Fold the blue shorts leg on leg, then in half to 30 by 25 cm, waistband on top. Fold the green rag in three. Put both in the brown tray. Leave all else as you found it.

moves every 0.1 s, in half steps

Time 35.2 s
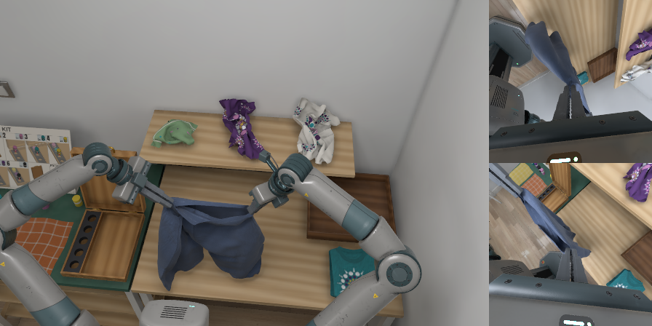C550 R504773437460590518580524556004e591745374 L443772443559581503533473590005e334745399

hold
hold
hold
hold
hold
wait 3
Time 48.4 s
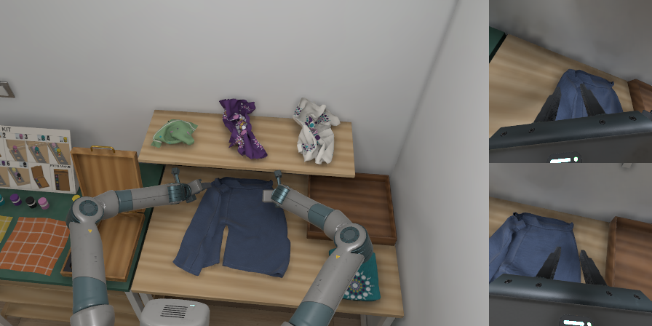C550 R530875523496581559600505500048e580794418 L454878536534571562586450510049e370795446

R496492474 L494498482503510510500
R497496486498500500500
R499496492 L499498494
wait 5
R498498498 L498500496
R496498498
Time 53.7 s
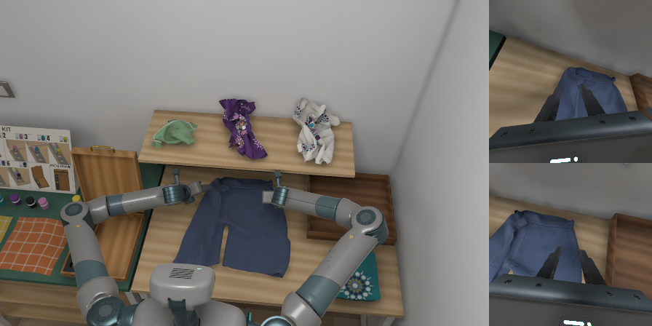C550 R529875521496582557600505500048e594790431 L453878535534571561588453506049e352824462

hold
hold
hold
R490498481498502500500 L500498498502502502500
R480498460494504501500 L500498498502504504500
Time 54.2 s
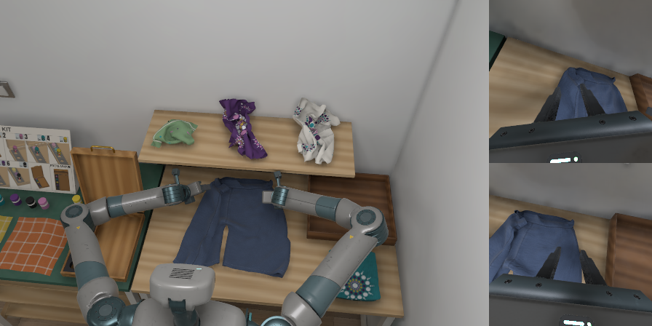C550 R529875520496582557600505499048e593790431 L453878535533571562588453506049e352826462

R464500433488506501500 L500498498503508506500
R450500412484506502497 L502498498503512506500
R441502403480508502500e472478519 L502500498505514508500
R434504400478508500500 L500500500505514508497
R430504400478508500500 L500502500505514510500
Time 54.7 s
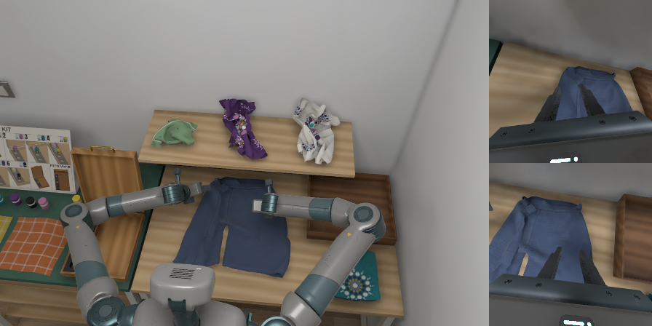C550 R519875503498588548600506494045e590786433 L454878535535571561591458498046e351825462

R428504400478508502497 L500502500505516510500
R425504405478510502500 L502504500505516510500
R423504407478510502500e441484540 L502504500505516510500
R417504411476510502500e428486545 L504504502505516510500
R412504416476510502497e424486545 L502504502505516510500
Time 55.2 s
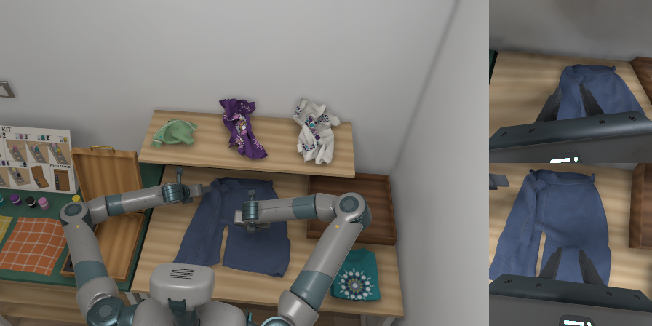C550 R503876484500594534599505486042e579782440 L454879535537572559592464486046e351823462

R408506420476510502500 L504504502507520511500
R405508427478510502500 L506506503507524513500
R403512433480510502500 L511508507509526515500
R402516437482510502500 L519512510510528517497
R400522441484508502500e402516545 L525514514512530517500
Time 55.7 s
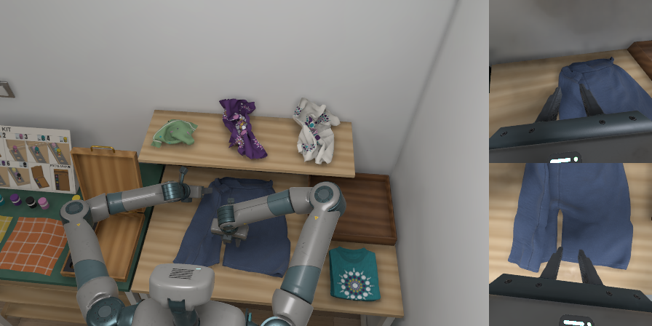C550 R483879469501598519597503477039e561782450 L456881537540572557591475468045e353821463

R398526445484508502497e397518542 L530516517512530517500
R397528451486508503500 L534518519512530517500
R395530456486510503500 L536520521510528517500
R396534462486510503500 L538520524510528517500
R398534465486508501500 L540520524509526515500
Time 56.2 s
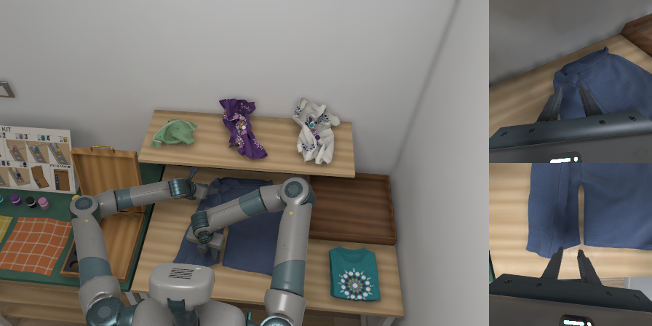C550 R461885459501600508596501470036e539787458 L463886542543573553584489447043e360820466

R405532471488508501500 L538518522509524513500e550494519
R418528478490506503500 L534516519507520513500e548490518
R436522484492506503500 L528512515507516509500
R455514488494504503500 L521510510505512508500
R475506492
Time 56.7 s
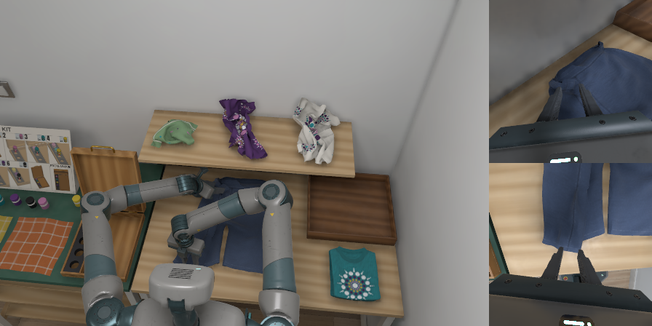C550 R444891455501600501594500466036e523794461 L469890546544574551576499435043e369818470

hold
R498500498
hold
hold
L502498498
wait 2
R504498500 L504498498
hold
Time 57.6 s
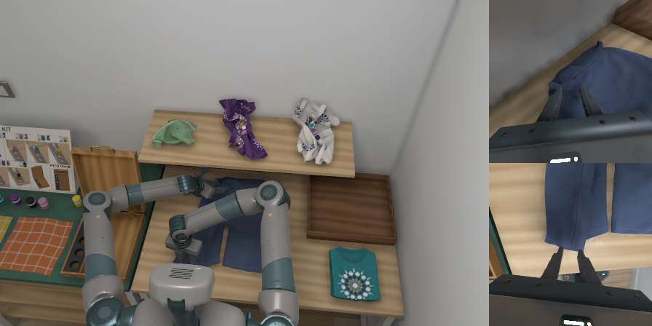C550 R442892454500600500594500466036e522795461 L470890546544574551575500434043e369818470

hold
hold
hold
R502502498 L506500501
R502508498 L511504507
R502518498 L517512512
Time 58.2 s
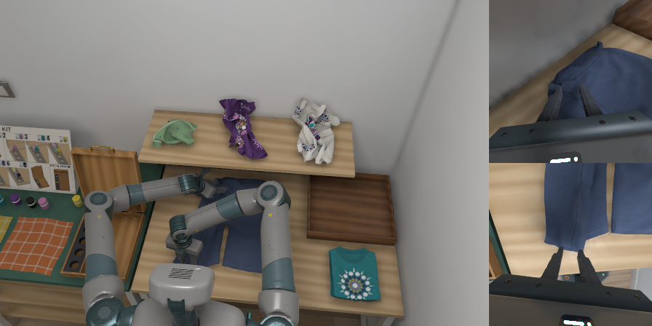C550 R443893455500600500594500466036e522796461 L471891547544574551575500434043e370819470

R502524498 L520518516
R502530498 L522524518
R502532500 L520526516
R502536500e494520503 L519530514
R502536498e494522503 L515532511
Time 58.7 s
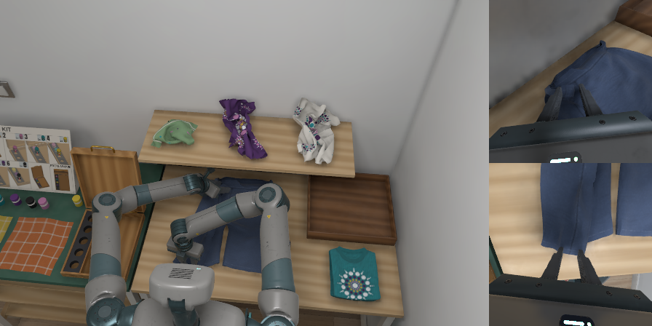C550 R443899455500600500594500466036e521800462 L475896551544574550575500434043e376822471

R500534498 L513532507
R500528498 L507528505
R500522498 L506520503
R502514498 L504514500
R502508498 L502508498
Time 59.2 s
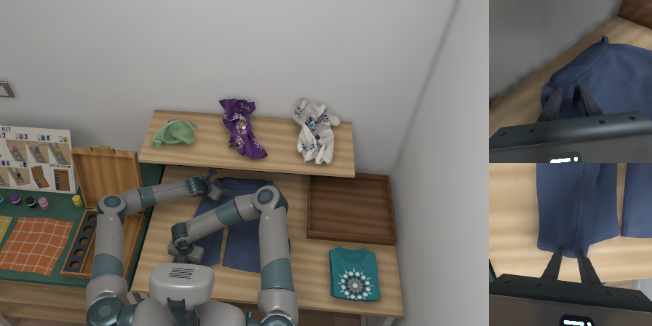C550 R443905455500600500594500466036e520803462 L476902553544574551575500434043e380826472

L502502498500500500497
hold
hold
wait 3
R502502498500500500493 L500498498500500500495
R502502498500500500490 L498498500500500500490
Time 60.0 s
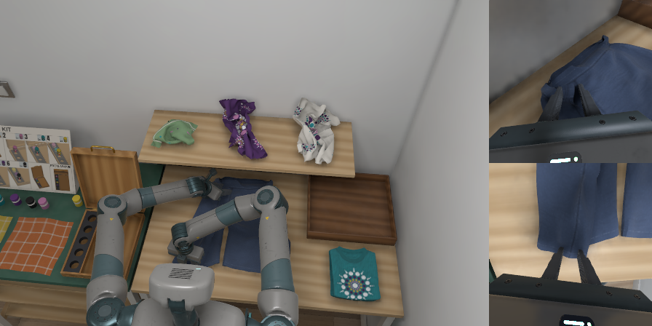C550 R443905455500600500594500466030e520803462 L476902553544574551575500434035e380827472

R502502498500500500494 L498496500
R502502498500500500490 L498496500500500500490
L498496500500500500490
R502502496500500500495 L498496500500500500494
L496496500
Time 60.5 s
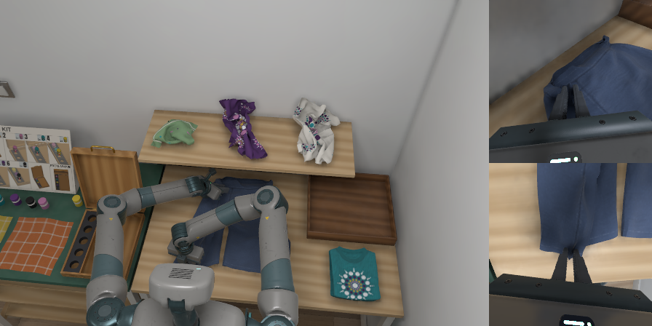C550 R443904455500600500594500466014e520803462 L476902553544574550575500434014e380826472

R502502498500500500495 L496498502500500500494
hold
R502502498500500500497 L498498502500500500497
L498498500
L498498500500500502503
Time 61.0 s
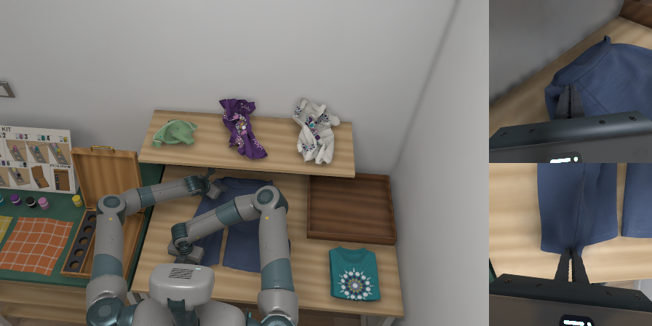C550 R443905455500600500594500466007e520803462 L475902554544574550575499434003e379826472

hold
hold
hold
hold
hold
L500498498
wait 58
R504492498 L502494498502498498500
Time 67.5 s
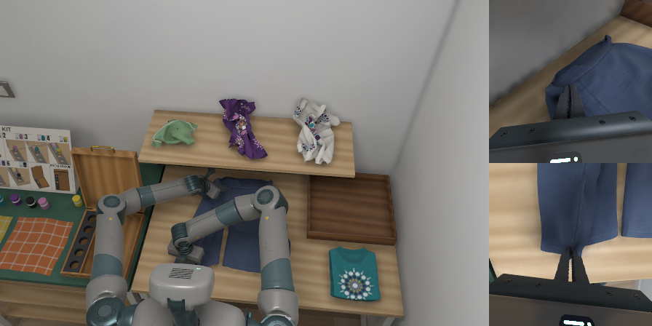C550 R443905455500600500594500466007e520803462 L474902554544574550575500434004e379826472

R506482497 L502488500502498496500
R508466497 L502478500503496494500
R508452497 L504470500505494491500
R510442499 L504466500505494489500e488496497
R510440499 L504466500505494489500
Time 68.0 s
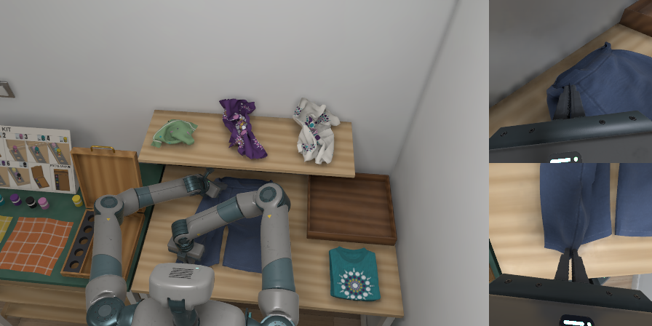C550 R444898455500600500594500466007e522799462 L475898555546571553577498437004e377826471

R510446499 L504468500505494491495
R508454497 L506474497503496492500
R506464497 L504480498503496494500
R506474497 L502484500
R504484498
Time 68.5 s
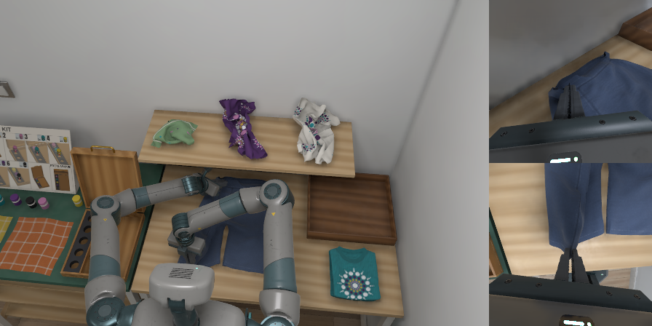C550 R445889455500600500594500466007e525793461 L475893555548567557579495439003e375826471

hold
hold
hold
R502486500 L502492498502498498500
R506474499500498500500 L504486498502498496500
